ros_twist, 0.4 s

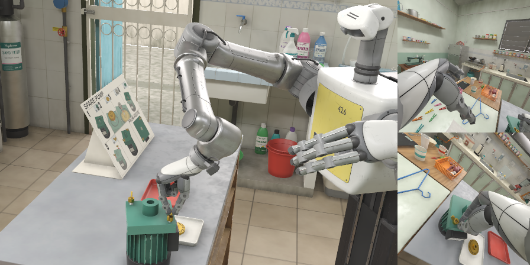R 582 49 183, 0 0 -100, 90 -45 0, 0, tips 17 42 134, 18 58 136, 7 48 67, -12 47 60. L 434 415 489, 53 -58 -62, -84 -43 -32, 104, tips 9 10 133, 25 -112 135, 7 -113 135, -11 -113 131. Base. Camera 855 1054 818, -29 -88 -38, -96 29 6

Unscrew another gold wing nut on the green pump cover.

right_twist: {linear: {x: 0.000, y: 0.001, z: 0.009}, angular: {x: 0.00, y: 0.00, z: 0.03}}
right_gripper: {position: 0.000}
right_thumb: {thumb_x: -0.002, thumb_y: -0.020, thumb_z: 0.005}
right_index: {index_x: -0.003, index_y: 0.023, index_z: 0.006}
right_middle: {middle_x: 0.000, middle_y: 0.000, middle_z: 0.000}
right_ring: {ring_x: 0.000, ring_y: 0.000, ring_z: 0.000}
left_twist: {linear: {x: -0.001, y: 0.000, z: 0.000}, angular: {x: 0.00, y: 0.00, z: 0.00}}
left_gripper: {position: 0.104}
left_thumb: {thumb_x: 0.000, thumb_y: 0.000, thumb_z: 0.000}
left_index: {index_x: 0.000, index_y: 0.000, index_z: 0.000}
left_middle: {middle_x: 0.000, middle_y: 0.000, middle_z: 0.000}
left_ring: {ring_x: 0.000, ring_y: 0.000, ring_z: 0.000}
cmd_vel: {linear: {x: 0.000, y: 0.000}, angular: {z: 0.000}}
